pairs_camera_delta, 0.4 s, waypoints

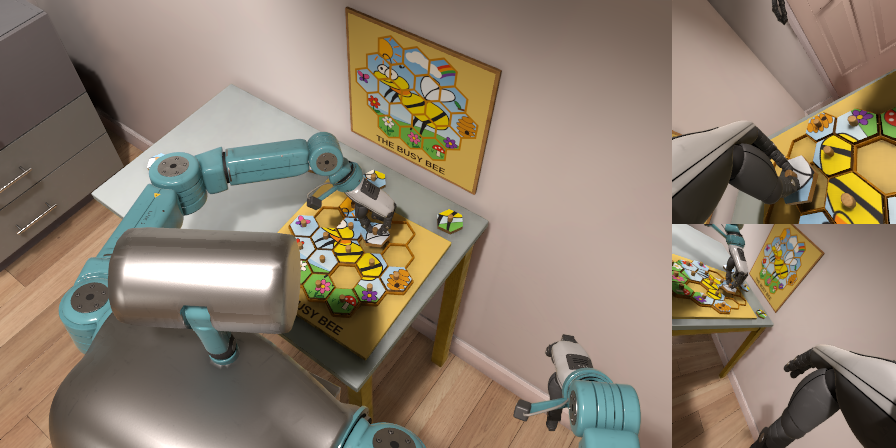R 339 253 928, 5 59 80, 24 -79 57, 96, tips 15 -12 123, 21 106 124, 4 106 125. L 85 11 1276, 6 59 80, -96 -18 20, 1, tips 15 -34 124, 16 -56 125, 6 -45 62. Base. Camera 1104, -5 -60 -80

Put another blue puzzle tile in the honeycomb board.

R: position x=+0 y=+0 z=+0 rotation rx=-0.2 ry=+0.2 rz=+0.6 | L: position x=-1 y=+10 z=+14 rotation rx=-0.3 ry=-0.6 rz=-0.4 grip=-1 thumb thumb_x=+1 thumb_y=-10 thumb_z=-3 index index_x=+2 index_y=+9 index_z=-3 middle middle_x=+0 middle_y=+0 middle_z=+0 | base forward=+0 left=+0 turn_left=+0.0
